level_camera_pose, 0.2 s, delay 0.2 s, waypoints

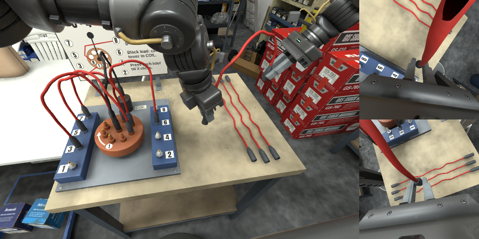R 291 286 466, -56 83 1, 2 0 100, 18. L 78 329 319, 31 94 12, 49 -5 -87, 18. Base. Head -10 48. Camera 512, 0 74 67, 100 0 0
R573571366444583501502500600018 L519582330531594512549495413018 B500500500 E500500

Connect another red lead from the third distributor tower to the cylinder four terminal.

R559571363445584501501500600000 L515558326530592523564498423000
